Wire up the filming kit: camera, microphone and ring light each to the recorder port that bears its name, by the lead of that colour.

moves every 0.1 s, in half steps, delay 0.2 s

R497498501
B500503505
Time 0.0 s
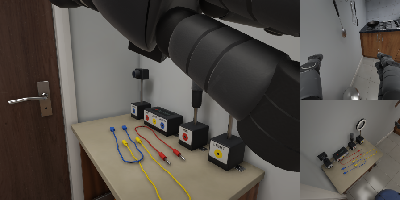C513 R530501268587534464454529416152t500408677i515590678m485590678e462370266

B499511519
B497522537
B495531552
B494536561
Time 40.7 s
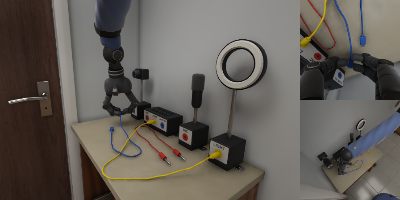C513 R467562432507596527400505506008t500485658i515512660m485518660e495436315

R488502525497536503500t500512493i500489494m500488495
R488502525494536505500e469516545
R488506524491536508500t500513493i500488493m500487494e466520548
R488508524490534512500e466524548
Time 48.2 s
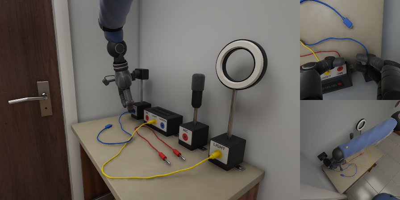C513 R475556435515597518474486595026t500475658i515524660m485524660e491443322

R515500438511534506500e545518430
R517498438509536505500e539518437
R517502438507536504500e533516443
R519502439505536504500e526512450
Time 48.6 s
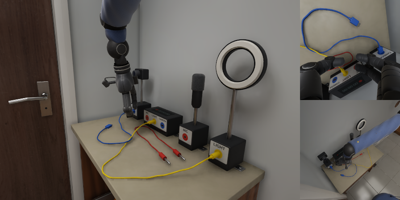C513 R479557421515596523499476597026t500475658i515524660m485524660e502446306

R521502440503536503500e523512455
R523500440499536502500e518508464
R525502441497536503500e511492472
R526502445494536505500e501466484
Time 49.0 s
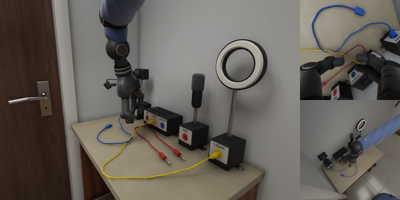C513 R484558408519595523525473593026t500475658i515524660m485524660e509449294

R530502446492536506500e500468485
R529498448490534505500e497464491
R531502449489534507500e496468492
R532500453489534507500e495472496
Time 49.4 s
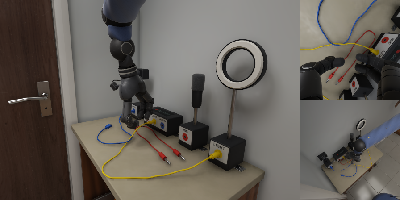C513 R491559396520597514550477584026t500475658i515524660m485524660e510443289

R532502453489534509500e495472496
R532500453488534511500e499480491
R532500453488534511500e505496485
R532502453490532512500e505498483
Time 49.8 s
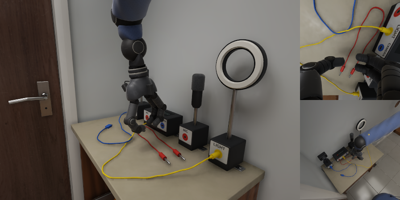C513 R498560385517599502570487570026t500475658i515524660m485524660e509436287

R531502455493530510500e501484484
R524500464493524508500e502490488
R517498474494518506500e505504491
R509498486496512505500e504508495
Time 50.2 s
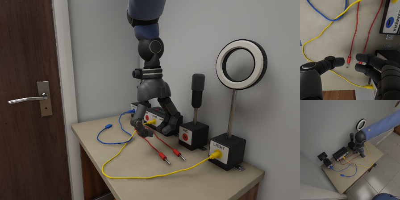C513 R505560375508599493585497552026t500475658i515524660m485524660e510433282

hold
hold
hold
hold
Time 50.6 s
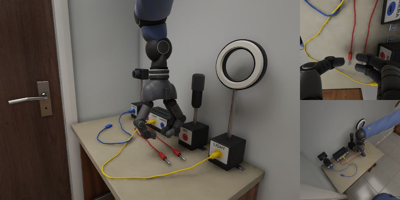C513 R506561373504599491589501546026t500475658i515524660m485524660e510433281

R501514498
R502532494501500498500
R504546493
R504550495
R501546498
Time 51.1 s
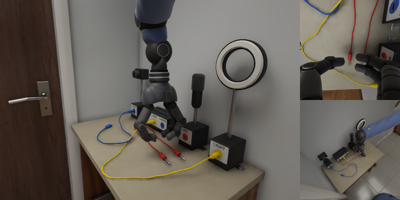C513 R507564372505599491589500546026t500475658i515524660m485524660e511435281

R498540499e503528509
R498528499501498498500e501518509
R496516499e501512504
R496508499
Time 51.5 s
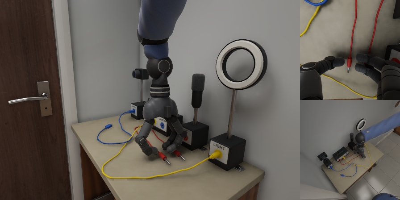C513 R508574371505599491589500546026t500475658i515524660m485524660e512442282

R496506499t500505500i500495500m500496501
Rm500496501
Ri500495500
Rt500503500i500495500m500496501
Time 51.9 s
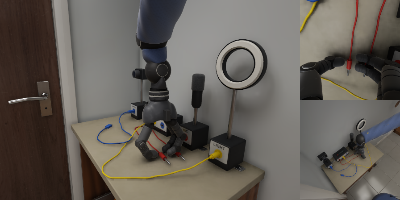C513 R508576371507599491588498547025t500475658i515523660m485523659e512442282

Rt500503500i500495500m500497501
Ri500495500m500497501
Rt500503500i500495500m500496501
Rt500504500i500495500
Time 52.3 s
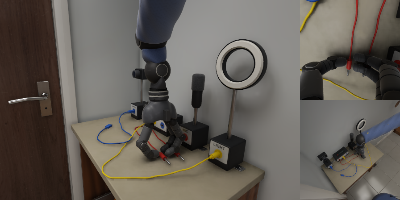C513 R508576371507599492588498547014t500481659i515517660m485518659e512442282

Rt500504500i500495500m500497501
Rt500499500i500495500m500501502
Ri500494500m500502501
Rt500502499i500498499m500500501
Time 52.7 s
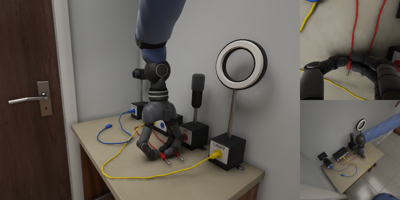C513 R508576371507599491588498547006t500484659i515512660m485513659e512442282

Rt500505498i500498498m500499500
hold
hold
Rm500498500
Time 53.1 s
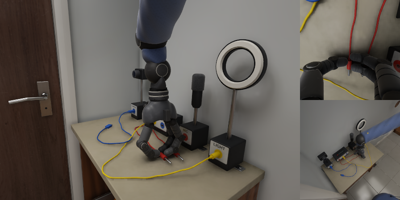C513 R508576371507599491588498547005t500484659i515509661m485513659e512442282

Rt500504498i500497498
Rt500505498
hold
R498504499t500506497i500496498m500496499
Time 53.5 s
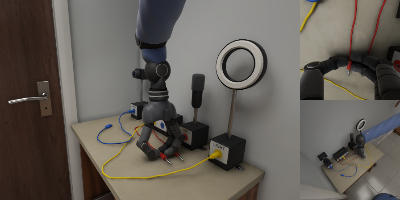C513 R508576371507599491588498547005t500484658i515509660m485513659e512442282

R500500500
R500498500
R498496499t500507496i500495497m500495498
R498488499
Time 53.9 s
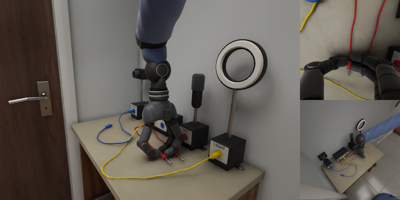C513 R508576371507599491588498547004t500485659i515509660m485514660e512442282

R497470501t500508496i500494497m500494497
R491452508501494498500
R484442518504482495500t500509495i500493496m500493497e490462505
R476448528505472491500e486458512
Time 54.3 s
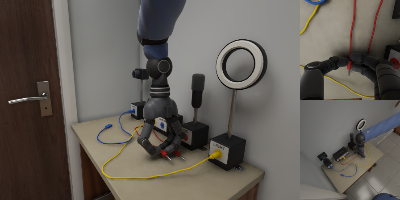C513 R508572372506599491588499547004t500485659i515509660m485514660e512441282

R471460533506468489500t500510494i500492496m500491496
R470476535507466490500
R473484533509464490500
R473488533509464490500t500511493i500491495m500490495
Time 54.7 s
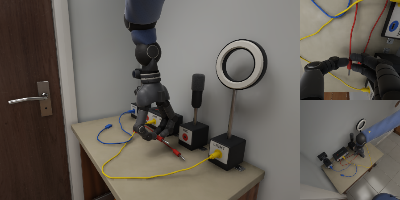C513 R504563378514599497576491564004t500485659i515509660m485514660e509432283

R471490533511464491500
R470492535511464491500e497492501
R472492535509464492500e497494503
R471494537508462496500e499500504
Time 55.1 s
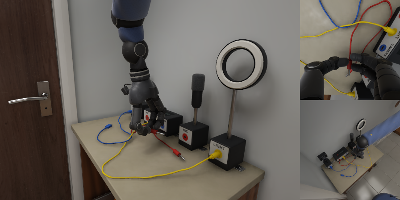C513 R499561385520598509556482581004t500485659i515509660m485514660e508429284

R471498537504462499500e501506503
R471498537503462499500e496502511
R471500537500462500500
R473500538497462501500
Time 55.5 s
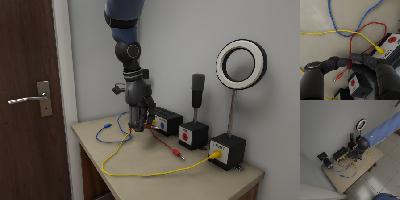C513 R493560393518597518531477592004t500485659i515509660m485514660e507428286

R473502538495462503500
R473504538491464501500
R473506538489464501500e475498553
R471508537485464500500
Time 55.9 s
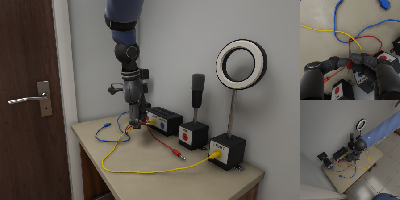C513 R488561401512597519504480598004t500485659i515509660m485514660e505428291

R472506535484466499500
R474508536484466497500
R478510537484466497500
R478510537483466495500
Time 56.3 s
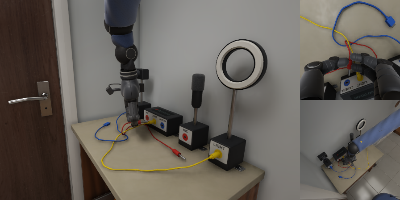C513 R482563409508599511479491597004t500485659i515509660m485514660e498427303

R477508539483468493500e437496585
R481508540484468491500
R489508543486470491500
R501508538489476494500
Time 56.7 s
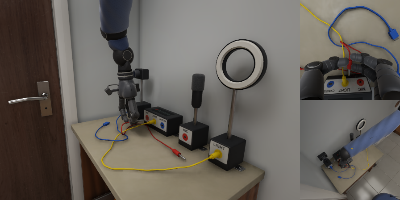C513 R478566416510599501456504590004t500485659i515509660m485514660e488426319

R515504532493486496500
R519500521e490524520
R510498509e502522507
hold
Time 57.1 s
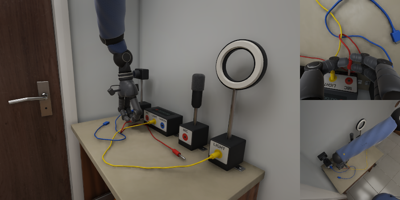C513 R480567424514599495443512581004t500485659i515509660m485514660e477427332

hold
hold
R497496501t500516490i500487492m500487493
R501496503501498498500m500486493
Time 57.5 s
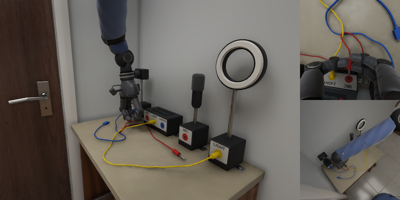C513 R481567424514599495443512581004t500485659i515509660m485514660e478429332

R505496504t500517489i500486492m500486492
R505496506501498498500m500485492
R505496506
R506496506501500498500
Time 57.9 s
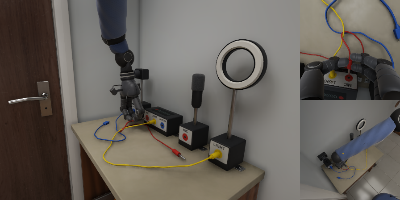C513 R482567425515599496442512581004t500485659i515509660m485514660e477428332

R506498506
R506498506e503518503
R506498506e508526502
R506498506e510530501
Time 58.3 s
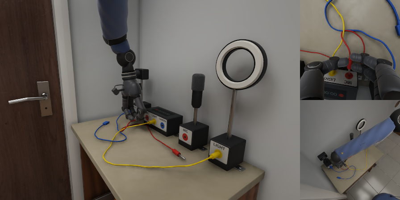C513 R483567426516599496442512581003t500485659i515509661m485514660e477429333

R508498507e505524504
R508496507e500516506
R506496506
R506496506
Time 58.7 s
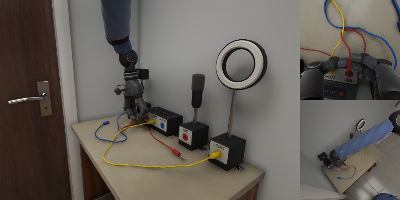C513 R485567428515599496442512581003t500485659i515509661m485514661e479433333

R508496507
R510496509
R510496509
R510496509
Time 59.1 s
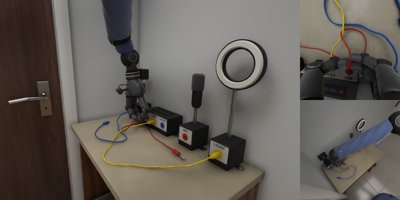C513 R487567429515599496442512581003t500485659i515509661m485514661e478434333

R512496510
R513496511
R515496511
R513496511
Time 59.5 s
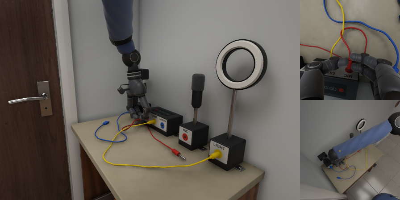C513 R488567430515599496442512581003t500485659i515509661m485514661e478434334

R512496510
R512496510
R517496514
R520496515
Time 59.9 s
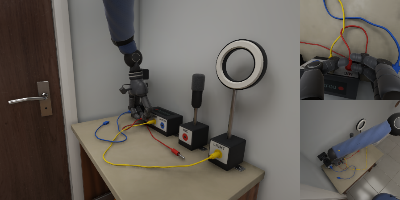C513 R490567431515599496442512581003t500485659i515509661m485514661e477435335

R522496515
R499500502500500500500
R498498499
R500498500500500500500
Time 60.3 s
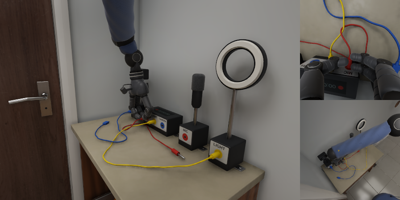C513 R490567431515599496442512581004t500485660i515509661m485513661e477436336

hold
hold
hold
R498498499500500500500
hold
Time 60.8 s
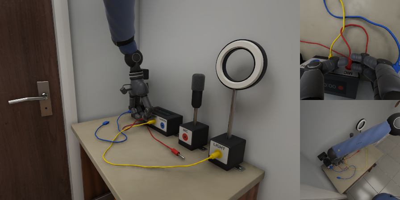C513 R490567431515599496442512580004t500485660i515509661m485513661e478436335

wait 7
R498496499t500517489i500487492m500487493
Rt500508493i500495495m500494495
R498494499501502498500t500498498i500506498m500503498
Rt500493500i500511499m500507499
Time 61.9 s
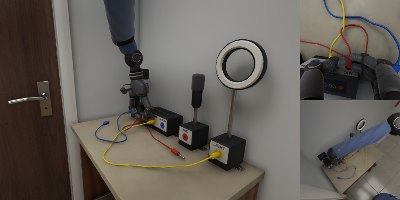C513 R490567431515599496442512580004t500485660i515509661m485513661e478435335

Rt500492501i500512500m500508500
Rt500494501i500508501m500508501
Rm500506501
hold
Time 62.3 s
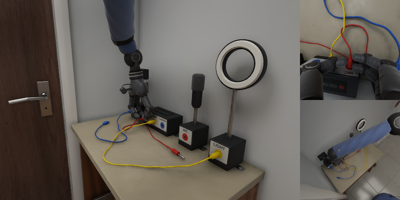C513 R490567431516599496442512581015t500480659i515518660m485518659e478435335

Rm500503501
hold
R496498501
Rm500502501
R494486498t500498500i500502500m500504501
R488464492m500503501
R474450490504496499500t500498500i500502500m500503500
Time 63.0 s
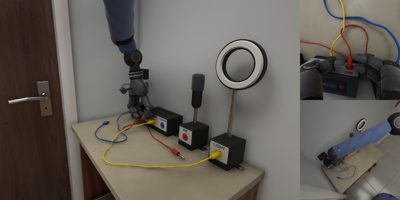C513 R490567431516599496443512581022t500478659i515521660m485523660e478435334

R455456490514486496500m500500499
R441468494521478494500t500499500i500501500m500499499
R436484497525474495500m500498500e532476453
R434494502526472498500e530486457
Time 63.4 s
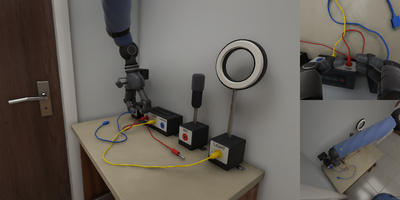C513 R485559430518598502439510579026t500476659i515523660m485526660e480428329

R432502504523470499500m500499500e531500462
R427504506516468503500e522506476
R424504509504466508500e508510496
R425506512491466510500e488508519
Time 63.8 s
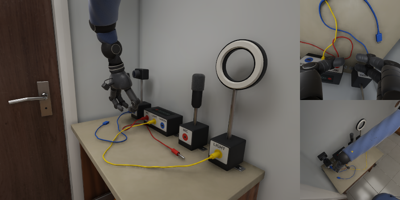C513 R472557430518596522424499566026t500475659i515524660m485524660e486423320

R431508512480470510500e468506540
R440506510474472509500e455506555
R446506510473474506500e445504562
R453504508475480505500e443504560
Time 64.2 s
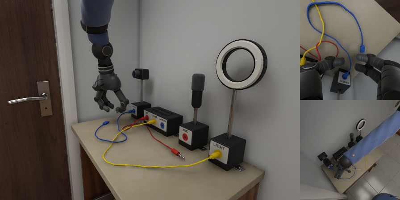C513 R457559432507597521411497546026t500475659i515524660m485524660e483424324

R462502507480484504500
R475500505487490502500
R489498501
R496498499
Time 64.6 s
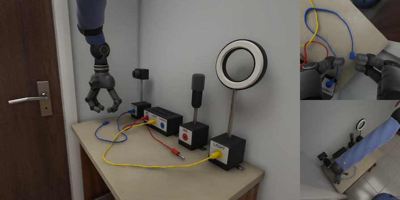C513 R447560434501600505405499532026t500475659i515524660m485524660e472424335

hold
hold
hold
R499514504500498500500
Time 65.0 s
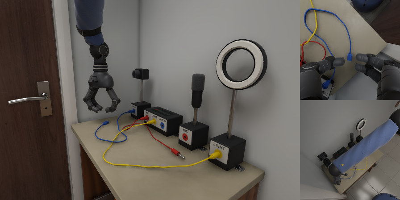C513 R446561434501600502405500530026t500475659i515524660m485524660e470424337

R500532506
R499546508498498499500
R499550508498498499500
R498548506
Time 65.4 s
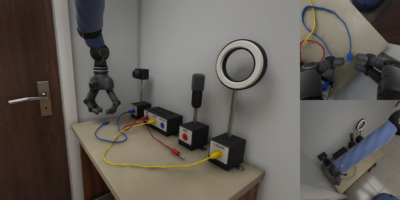C513 R446564435500600502404500529026t500475659i515524660m485524660e470426338

R497540501
R498528499e514544502
R499518497e518540497
R499510497e511526497
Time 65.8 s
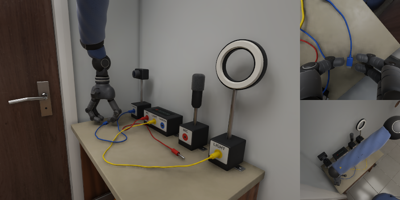C513 R446574436500600501404500528026t500475659i515524660m485524660e470434341

hold
hold
Rt500504500i500496500m500496500
Rt500505500m500495500
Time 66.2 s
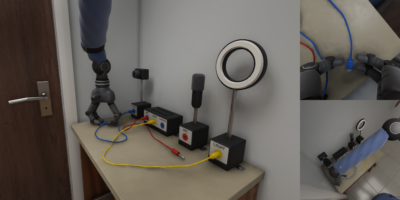C513 R446577436500600501404500529026t500475659i515523660m485524660e472439341

Ri500495500
Rt500503500i500496500m500495500
Rt500503500i500496500m500495500
Ri500496500m500495500
